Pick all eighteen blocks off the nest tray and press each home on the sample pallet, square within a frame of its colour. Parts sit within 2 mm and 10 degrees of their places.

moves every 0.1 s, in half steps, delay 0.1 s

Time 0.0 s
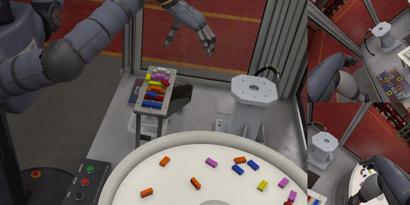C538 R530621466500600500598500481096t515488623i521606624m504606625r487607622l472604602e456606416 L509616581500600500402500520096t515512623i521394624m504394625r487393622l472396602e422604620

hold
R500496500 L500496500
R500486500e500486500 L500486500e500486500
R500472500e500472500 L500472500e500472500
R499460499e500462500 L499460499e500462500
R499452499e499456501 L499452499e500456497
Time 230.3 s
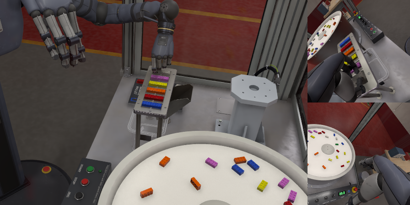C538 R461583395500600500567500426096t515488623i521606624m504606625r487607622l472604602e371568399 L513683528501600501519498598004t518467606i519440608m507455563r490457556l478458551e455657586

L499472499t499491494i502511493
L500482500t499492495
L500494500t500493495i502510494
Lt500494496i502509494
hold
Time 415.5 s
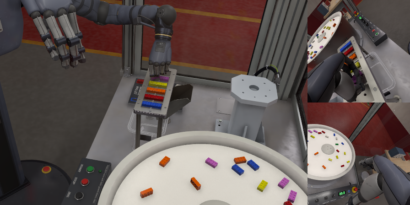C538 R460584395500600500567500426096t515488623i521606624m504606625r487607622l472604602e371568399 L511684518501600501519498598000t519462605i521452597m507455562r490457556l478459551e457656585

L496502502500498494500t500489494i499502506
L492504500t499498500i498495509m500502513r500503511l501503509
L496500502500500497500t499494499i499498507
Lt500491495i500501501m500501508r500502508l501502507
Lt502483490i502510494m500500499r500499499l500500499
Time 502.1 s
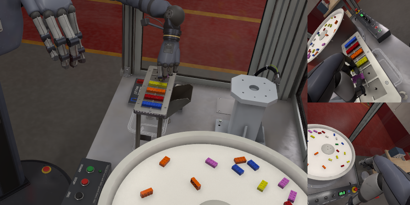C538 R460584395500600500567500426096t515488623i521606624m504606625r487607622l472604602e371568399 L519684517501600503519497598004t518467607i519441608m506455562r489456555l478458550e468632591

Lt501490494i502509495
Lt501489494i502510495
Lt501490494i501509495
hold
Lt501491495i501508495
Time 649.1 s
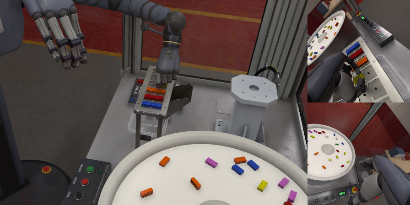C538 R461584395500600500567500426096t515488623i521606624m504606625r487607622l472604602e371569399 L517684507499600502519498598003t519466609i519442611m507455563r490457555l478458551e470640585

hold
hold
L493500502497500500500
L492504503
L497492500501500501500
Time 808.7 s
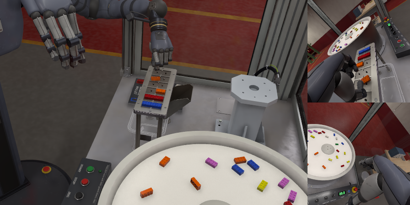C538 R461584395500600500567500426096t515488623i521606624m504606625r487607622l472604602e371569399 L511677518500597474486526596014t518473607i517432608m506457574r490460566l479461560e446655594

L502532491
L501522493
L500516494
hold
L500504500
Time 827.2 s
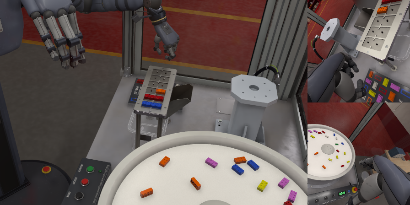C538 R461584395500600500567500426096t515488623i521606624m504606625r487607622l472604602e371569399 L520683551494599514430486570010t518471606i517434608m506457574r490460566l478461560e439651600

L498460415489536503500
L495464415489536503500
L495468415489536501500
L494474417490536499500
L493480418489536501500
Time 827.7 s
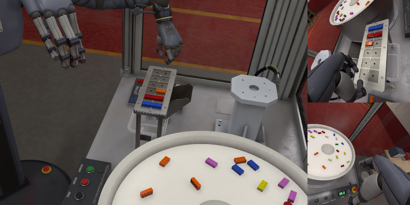C538 R461584395500600500567500426096t515488623i521606624m504606625r487607622l472604602e371569399 L519673528496600507458492590010t518471606i517434608m506457574r490460566l478461560e453646596

L490484421489534501500
L490488424489534498500
L490494427489536498500
L491498430489536498500
L491504438489536498500
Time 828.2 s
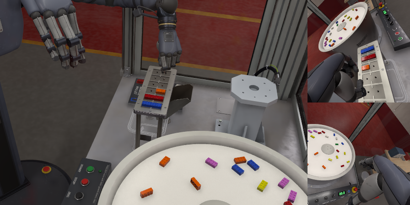C538 R461584395500600500567500426096t515488623i521606624m504606625r487607622l472604602e371569399 L516670508497600499489501599010t518471606i517434608m506457574r490460566l478461560e466638591

L492510449490536496500
L494514465491532498500
L497518479491526498500
L500526492
L499532499499504499500
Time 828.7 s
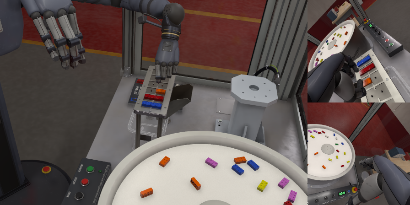C538 R461584395500600500567500426096t515488623i521606624m504606625r487607622l472604602e371569399 L515673497498600492518508598010t518471606i517434608m506457574r490460566l478461560e473636584

L499522501
hold
hold
L499520499499500501500
L499538499
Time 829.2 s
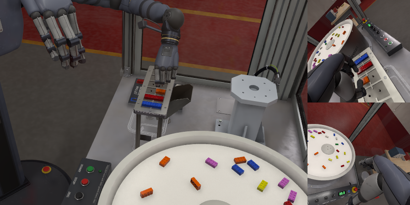C538 R461584395500600500567500426096t515488623i521606624m504606625r487607622l472604602e371569399 L515677497499600492518508598010t518471606i517434608m506457574r490460566l478461560e472638584

L499540501
L499532501
L500524500
L500518500
L500510500
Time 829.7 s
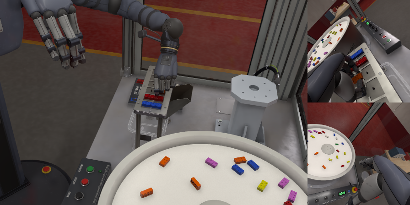C538 R461584395500600500567500426096t515488623i521606624m504606625r487607622l472604602e371569399 L515686497498600492518509598010t518471606i517434608m506457574r490460566l478461560e471643583

hold
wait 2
Lt500496500i501505500
hold
hold
L500506500t499498500i500504501
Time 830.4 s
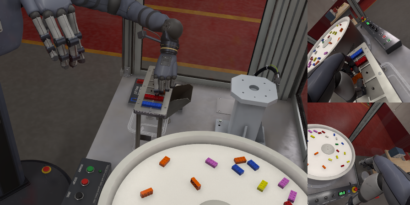C538 R460584395500600500567500426096t515488623i521606624m504606625r487607622l472604602e371569399 L515686497498600491518509598006t518468606i518438607m506457574r490460566l478461560e471643583

Lt499499499i500503499
Lt501491495i502510494m500500497r500499498l500499498
Lt502483490i504516489r500500497l501500497
Lt502480488i504518488m500500497r500500497l501499497
Lt502478487i504520487m500500497r500500497l501499498
Lm500500497r500500497l501500498
Lm500500497r500500497l500500498
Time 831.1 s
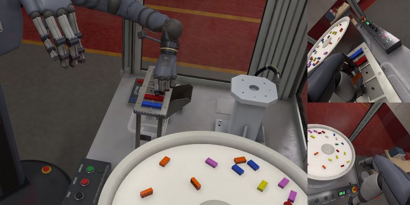C538 R460584395500600500567500426096t515488623i521606624m504606625r487607622l472604602e371569399 L515686497498600491518509598003t518467606i518440607m506457571r490460562l479460556e471643583

Lt502479487m500500497r500500497l500500498
hold
Lm500500497r500499497l500499498
hold
hold
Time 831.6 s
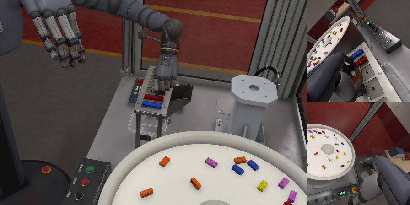C538 R460584395500600500567500426096t515488623i521606624m504606625r487607622l472604602e371569399 L515686497498600491518509598003t518467606i519440608m506456565r490459558l479459553e471643583

Lm500499498r499499499l500499499
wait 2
L499504501m500499499r500498499l500500499
hold
L500502500
hold
L500500500
L499500499503500500500
L499498499t502481488i503519487
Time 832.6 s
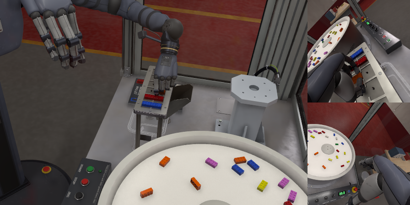C538 R461584395500600500567500426096t515488623i521606624m504606625r487607622l472604602e371569399 L515686497498600492518509598004t518467607i519441608m506455562r490457556l478458551e471643583

L499498499504502498500t501485491i502515491m500500499r500500499
Lt501489494i502511494
L497496500504500498500i501511494
L497496500t501487492i501512492m500500501
L497496500504500498500t501485491i501515490
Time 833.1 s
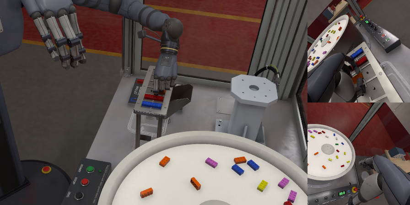C538 R461584395500600500567500426096t515488623i521606624m504606625r487607622l472604602e371569399 L515686497499600495519505598004t518467607i520441608m506455562r490457555l478458550e472642582

L499496499t501487493i501513492
L497496500503502500500t501485491i500515490
L497494500503502500500t501482489i500516488r500500501
L499494499504500498500t502480488i500518487
L501494499504500498500t504478486i504520486
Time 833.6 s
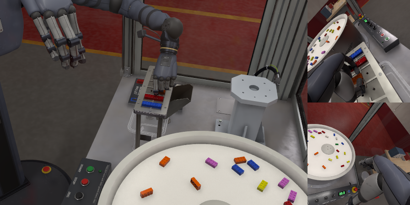C538 R461584395500600500567500426096t515488623i521606624m504606625r487607622l472604602e371569399 L514685497499600497519503598004t518467607i519441608m506455563r490457556l478458550e472641582

L501494499503500500500
L501492499
hold
L501490499
hold
L501488499501500499500
L501486499
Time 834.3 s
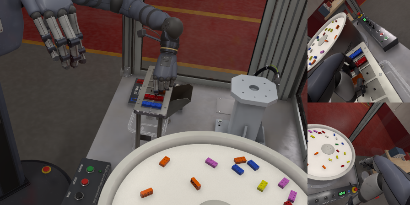C538 R461584395500600500567500426096t515488623i521606624m504606625r487607622l472604602e371569399 L514685497499600500519500598004t518467608i518441609m506455563r490457556l478458551e473640581

hold
L503484497
L505482497500498500500
L503488497e504490501
L496498502494498497500t503475483i506523482
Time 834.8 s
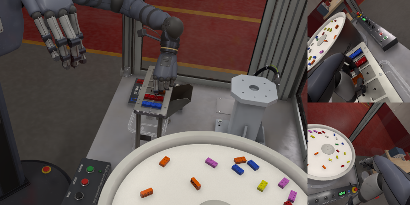C538 R461584395500600500567500426096t515488623i521606624m504606625r487607622l472604602e371569399 L514685497499600501520499598004t519467608i518441610m506455563r490457556l478458551e474640581

L496496502
L503486497501500501500
hold
L494498500499498499500
L496498502
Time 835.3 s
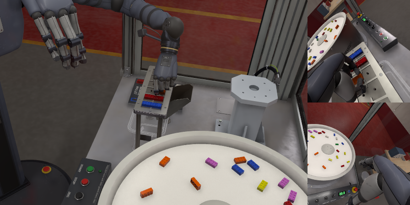C538 R461584395500600500567500426096t515488623i521606624m504606625r487607622l472604602e371569399 L514685497498600501519499598004t519467608i518442610m506455563r490457556l478458551e474639581

L503486497501500501500
L503486497
L496498502497500497500
L496496502
L503484497503500500500
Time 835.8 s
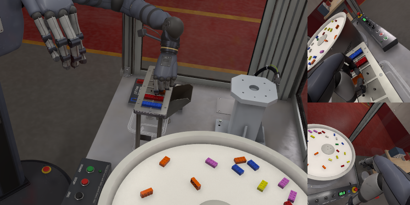C538 R461584395500600500567500426096t515488623i521606624m504606625r487607622l472604602e371569399 L514685497499600500519500598004t519467608i518442610m506455563r490457556l478458551e474639582

hold
L496498502497498497500
L496496502
L503482497501500501500
L503484497t502476483
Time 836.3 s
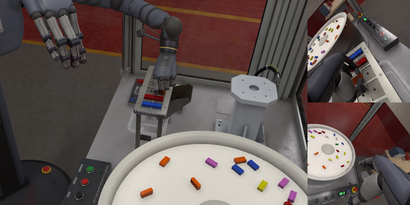C538 R461584395500600500567500426096t515488623i521606624m504606625r487607622l472604602e371569399 L514685497500600500519500598003t518467608i518441610m506455563r490457556l478458551e473639582

L496498502497500497500
L496496502496498496500e495490512
L503482497503498500500
hold
L496498502496500499500
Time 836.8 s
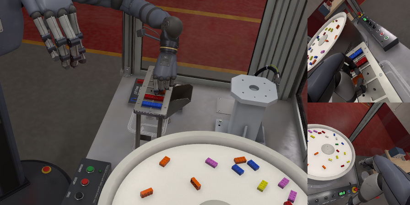C538 R461584395500600500567500426096t515488623i521606624m504606625r487607622l472604602e371569399 L514685497499600501519499598003t518467609i518442610m506455563r490457556l478458551e474637582

L496496502
L503482497503500500500
L503482497504500501500
L496498502496500499500
L496496502
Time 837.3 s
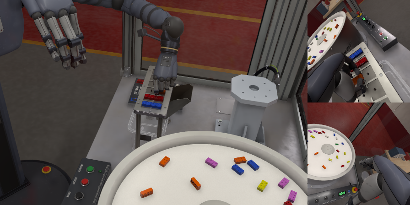C538 R461584395500600500567500426096t515488623i521606624m504606625r487607622l472604602e371569399 L514685497498600502519498598003t519467609i518442610m506455563r490457556l478458551e475637582

L503482497503500500500
L503484497504500501500
L496498502497498497500
L496496502e495490512
L503482497501500501500e508488497
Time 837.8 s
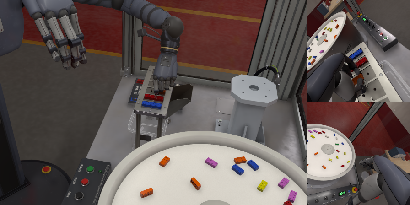C538 R461584395500600500567500426096t515488623i521606624m504606625r487607622l472604602e371569399 L514685497499600500519500598003t518467609i518442610m506455563r490457556l478458551e474637582

hold
L496498502497500497500
L496496502
L503482497503500500500
L505480497
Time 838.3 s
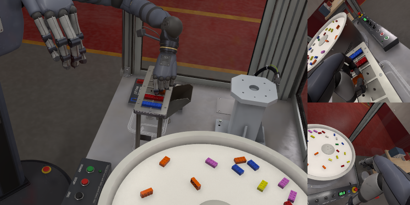C538 R461584395500600500567500426096t515488623i521606624m504606625r487607622l472604602e371569399 L514685497500600500519500598003t518467609i518442611m506455563r490457556l478458551e474636583

L503486497499500499500
L500490500496498496500
hold
hold
hold
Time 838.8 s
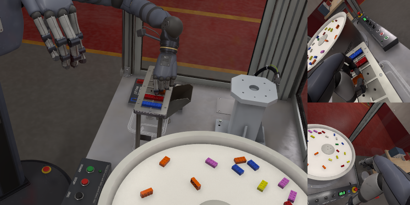C538 R461584395500600500567500426096t515488623i521606624m504606625r487607622l472604602e371569399 L514685497499600501519499598003t518467609i518442611m506455563r490457556l478458551e475636582

L501490499e498510496
Le492534488
Le485554481
Le483562474
Le483562468
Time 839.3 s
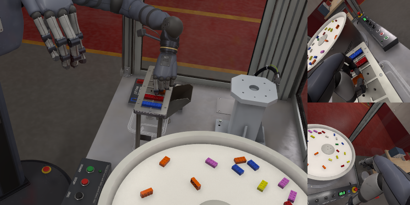C538 R461584395500600500567500426096t515488623i521606624m504606625r487607622l472604602e371569399 L514685497499600501519499598003t518467609i518442611m506455563r490457556l478458551e473643580

Le484558464
Le490540472
hold
hold
hold
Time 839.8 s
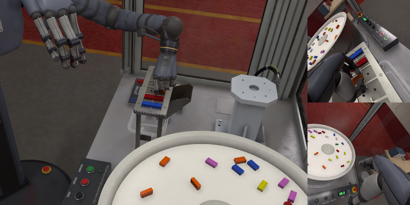C538 R461584395500600500567500426096t515488623i521606624m504606625r487607622l472604602e371569399 L514684497499600501519500598003t519467609i518442611m506455563r490457556l478458551e469655574

L496500502497500500500
L495504503496500499500
L499492499501500501500
L504482496506500503500
L499492499500500500500
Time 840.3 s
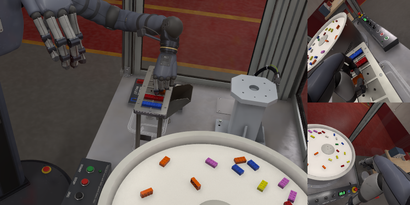C538 R461584395500600500567500426096t515488623i521606624m504606625r487607622l472604602e371569399 L514684497499600501519499598004t519467609i518442611m506455563r490457556l478458551e469655574

L495502503496500496500
L499492499499500499500
L504482496504500501500
L499492499500500500500
L495502503494500497500
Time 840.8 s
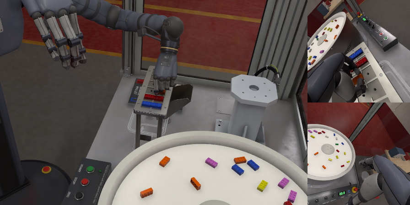C538 R461584395500600500567500426096t515488623i521606624m504606625r487607622l472604602e371569399 L514684497499600502519499598003t519467609i518442611m506455563r490457556l478458551e469654574

L500492500499500499500
L504482496506500503500
L499492499501500501500
L495502503494498497500
L499492499497498497500
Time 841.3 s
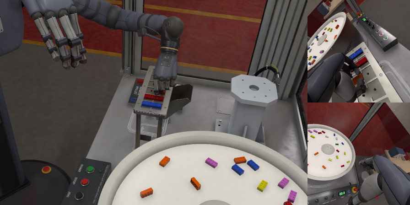C538 R461584395500600500567500426096t515488623i521606624m504606625r487607622l472604602e371569399 L514685497499600500519500598003t519467609i518442610m506455563r490457556l478458551e469654574

L504482496504500501500
L499492499501500501500
L495502503496500496500
L499492499499500499500
L504482496504500501500
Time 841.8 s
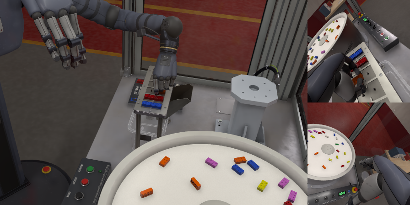C538 R461584395500600500567500426096t515488623i521606624m504606625r487607622l472604602e371569399 L514685497500600499519501598003t518467609i518442610m506455563r490457556l478458551e468655575

L499492499500500500500
L495502503494500497500
L500492500499500499500
L504482496506500503500
L499492499501500501500
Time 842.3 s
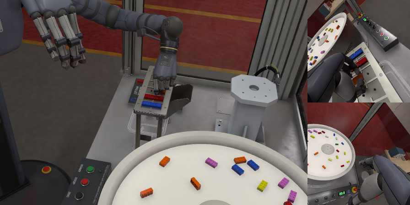C538 R461584395500600500567500426096t515488623i521606624m504606625r487607622l472604602e371569399 L514684497499600501519500598004t519467609i518442611m506455563r490457556l478458551e469655574

L495502503494500497500
L499492499499500499500
L504482496504500501500
L499492499500500500500
L495502503496498496500
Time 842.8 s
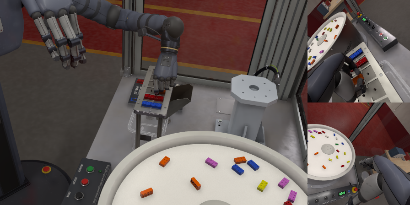C538 R461584395500600500567500426096t515488623i521606624m504606625r487607622l472604602e371569399 L514684497498600502519499598003t519467609i518442611m506455563r490457556l478458551e470654574

L499492499499498499500
L504482496504500501500
L499492499500500500500
L495502503494500497500
L500492500499500499500
